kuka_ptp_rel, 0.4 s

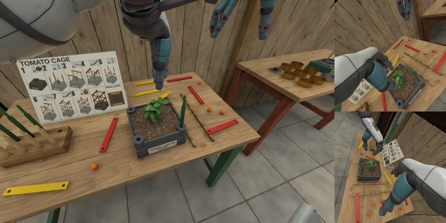R joints 117 93 -46 111 118 -88 -18, 523 -481 394, 0 0 -100, 71 71 0, 119, tips 21 -14 152, 30 130 154, 6 130 154. L joints 134 13 -72 120 70 -94 73, 542 -204 312, 1 1 -100, -85 52 -1, 36, tips 22 -29 153, 34 -86 155, 9 -86 155. Torso joints 280. Base. Head -32 43. Camera 248 -44 494, 62 -39 -68, -53 -85 0

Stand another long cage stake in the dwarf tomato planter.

R: PTP_REL {A1 0.06, A2 -0.14, A3 0.08, A4 -0.07, A5 -0.05, A6 -0.14, A7 0.09}
L: PTP_REL {A1 -1.60, A2 10.40, A3 1.92, A4 0.40, A5 2.29, A6 2.89, A7 -9.48}
SET_torso({t1 -0.8})
